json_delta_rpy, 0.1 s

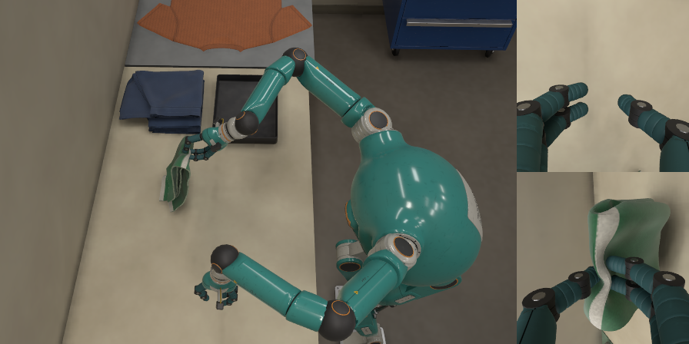R 680 -160 213, 81 0 -59, -59 -1 -81, 4, tips 0 -10 145, 12 11 145, -12 12 145. L 577 310 158, 17 1 -99, 99 -2 17, 31, tips 0 24 145, 12 -23 147, -12 -23 146. Base. Camera 457 950 1651, 0 -58 -81, -100 0 0

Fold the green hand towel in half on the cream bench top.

{"right": {"position": {"x": -9.9, "y": -0.5, "z": -7.0}, "rotation": {"roll": 0.3, "pitch": 0.5, "yaw": 0.0}, "grip": 0.00}}
